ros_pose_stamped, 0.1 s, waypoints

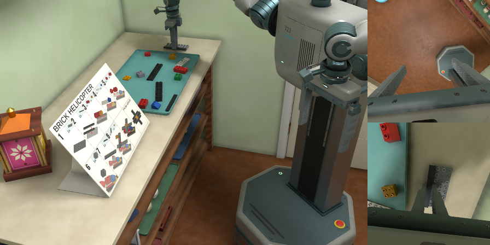R 162 -849 822, -1 -1 -100, -75 -66 1, 15. L 380 356 1106, 0 0 -100, 0 -100 0, 128. Base. Camera 1078 884 1757, -38 -71 -60, -86 51 -5
right_pose: {position: {x: 0.1623, y: -0.8495, z: 0.8224}, orientation: {x: 0.912, y: -0.410, z: -0.002, w: 0.005}}
right_gripper: {position: 0.0150}
left_pose: {position: {x: 0.3805, y: 0.3565, z: 1.1059}, orientation: {x: 1.000, y: 0.001, z: -0.001, w: 0.000}}
left_gripper: {position: 0.1280}
base: {forward: 0.0000, left: 0.0000, turn_left: 0.000}

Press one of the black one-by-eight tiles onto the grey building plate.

right_pose: {position: {x: 0.1624, y: -0.8486, z: 0.8206}, orientation: {x: 0.910, y: -0.414, z: -0.001, w: 0.002}}
right_gripper: {position: 0.0000}
left_pose: {position: {x: 0.3804, y: 0.3572, z: 1.1059}, orientation: {x: 1.000, y: 0.001, z: 0.000, w: 0.001}}
base: {forward: -0.0004, left: 0.0004, turn_left: -0.001}
